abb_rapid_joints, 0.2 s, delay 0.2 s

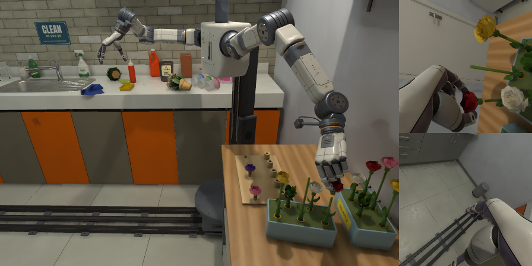R joints 91 30 -70 95 -120 93 -121, 617 -96 440, 0 0 -100, 100 0 0, 96, tips 15 -12 123, 21 106 124, 4 106 125, -13 107 122, -28 104 102. L joints -29 113 -77 66 94 31 37, 152 904 221, -20 42 -88, -90 -43 0, 21, tips 15 -23 124, 16 -71 125, 6 -45 63, -10 -42 56, -22 -42 51. Torso joints 866. Camera 708 1281 670, -33 -83 -45, -92 38 -2
T_ROB_R: MoveAbsJ [91.4,29.7,-69.8,95.2,-120.2,93.2,-120.9], vmax, fine, tool0;
T_ROB_R: g_MoveTo 96.0;
T_ROB_R: Set_thumb [14.9,-12.0,123.1];
T_ROB_R: Set_index [21.1,105.6,124.2];
T_ROB_R: Set_middle [3.9,106.3,125.3];
T_ROB_R: Set_ring [-12.5,106.7,121.6];
T_ROB_R: Set_little [-28.1,104.4,102.2];
T_ROB_L: MoveAbsJ [-28.9,113.0,-76.8,66.3,94.2,31.2,36.6], vmax, fine, tool0;
T_ROB_L: g_MoveTo 20.8;
T_ROB_L: Set_thumb [15.1,-22.5,123.9];
T_ROB_L: Set_index [16.0,-71.5,125.1];
T_ROB_L: Set_middle [6.1,-45.1,62.9];
T_ROB_L: Set_ring [-10.1,-42.2,56.2];
T_ROB_L: Set_little [-21.9,-41.6,51.1];
Set_torso [866.2];

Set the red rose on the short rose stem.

T_ROB_R: MoveAbsJ [91.4,29.8,-69.8,95.3,-120.2,93.2,-120.9], vmax, fine, tool0;
T_ROB_L: MoveAbsJ [-28.4,113.1,-76.8,67.1,95.1,30.9,35.1], vmax, fine, tool0;
T_ROB_L: g_MoveTo 5.4;
T_ROB_L: Set_thumb [16.2,-36.3,120.9];
T_ROB_L: Set_index [17.3,-57.6,122.0];
T_ROB_L: Set_middle [6.1,-44.4,62.7];
T_ROB_L: Set_ring [-10.6,-41.7,56.7];
T_ROB_L: Set_little [-21.5,-41.6,51.1];
